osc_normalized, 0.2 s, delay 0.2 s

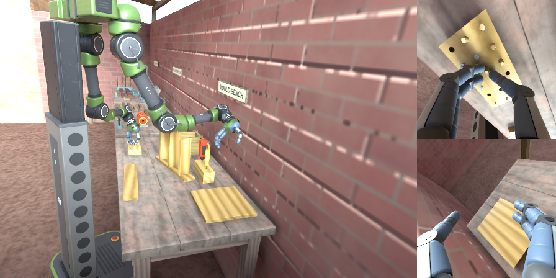R 474 -493 321, -65 -49 -57, -35 87 -35, 94, tips 0 -56 145, 12 55 147, -12 55 147. L 425 387 56, 0 0 -100, 49 -87 0, 8, tips 0 13 146, 12 -12 147, -12 -12 146. Base. Camera -457 -1317 745, 66 68 -31, 73 -67 8

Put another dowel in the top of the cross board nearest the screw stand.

[0.000, 0.000, 0.000, 0.000, 0.000, 0.000, -0.50, 0.000, 0.000, 0.000, 0.000, 0.000, 0.000, 0.000, 0.000, 0.000, 0.000, 0.000, 0.000, 0.000, 0.000, 0.000, 0.96, 0.000, -0.031, -0.002, 0.000, 0.033, -0.001, 0.000, 0.024, 0.000, 0.000, 0.000, 0.000]
